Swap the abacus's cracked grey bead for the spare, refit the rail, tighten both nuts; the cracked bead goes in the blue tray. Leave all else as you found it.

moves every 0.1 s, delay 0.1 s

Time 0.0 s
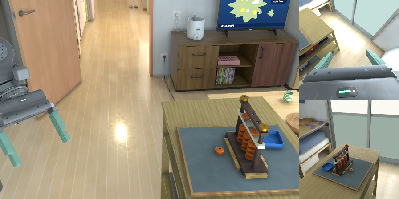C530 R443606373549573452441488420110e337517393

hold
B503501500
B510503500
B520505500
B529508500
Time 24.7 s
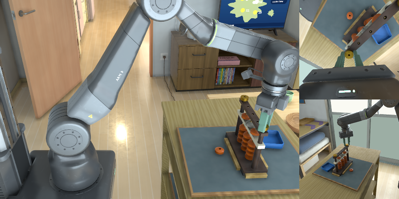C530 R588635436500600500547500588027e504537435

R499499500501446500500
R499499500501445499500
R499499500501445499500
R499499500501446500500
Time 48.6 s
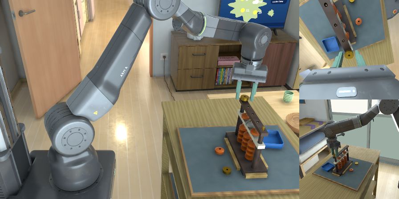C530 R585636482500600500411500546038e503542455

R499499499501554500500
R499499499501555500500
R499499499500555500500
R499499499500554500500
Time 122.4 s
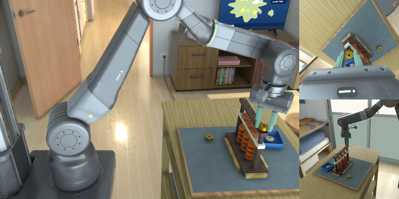C530 R588636437500600500434500575027e504537435

R498500499500553500500
R498500499500553500500
R498500499500553500500
R498500499500554500500
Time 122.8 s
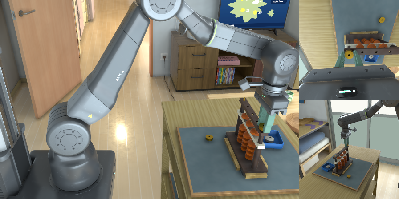C530 R588636436500600500509500600027e504537435

R498500500500554500500
R498500500500553500500
R499500500501553500500
R499500500501553500500
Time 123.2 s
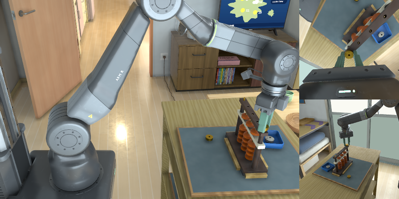C530 R588636436500600500579500561027e504537435

R499500500501553500500
R499500500501554500500
R499500500501554500500
R499500500501553500500
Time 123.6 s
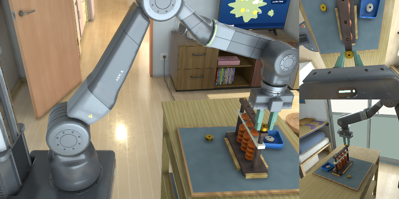C530 R588636436500600500599500483027e504537435

R499500500501553500500
R499500500500554500500
R499500500500550500511
R499500500500530500500
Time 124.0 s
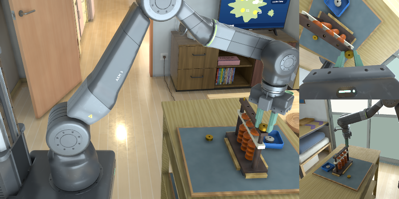C530 R588636436500600500556500417027e504537435

R499500500500510500500
hold
hold
hold
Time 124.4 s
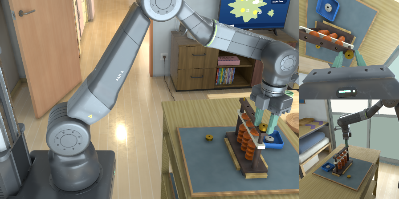C530 R588636437500600500549500413038e504537435

R499499499500496500500
R499499499500477499500
R499499499500457499500
R499499500500449500500
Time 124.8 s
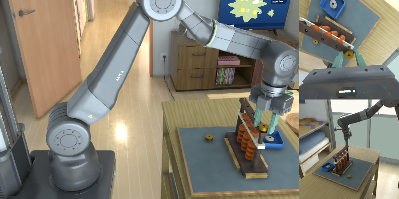C530 R587636436500600500575500434038e504537435

R499499500500447500500
R499499500500446500500
R499499500500446500500
R499499500500447500500
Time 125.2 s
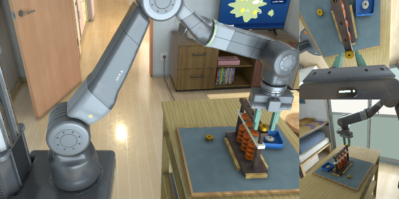C530 R588636436500600500599500511038e504537435

R499499499500447500500
R499499499500447500500
R499500500500447500500
R499500500500446500500
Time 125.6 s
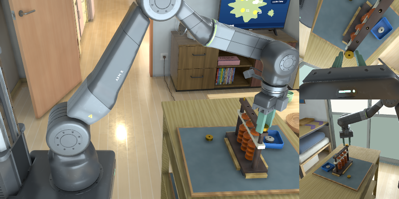C530 R588636436500600500560500580038e504537435

R499499500500446500500
R499499499500447500500
R499499499500447500500
R499499500500447500500
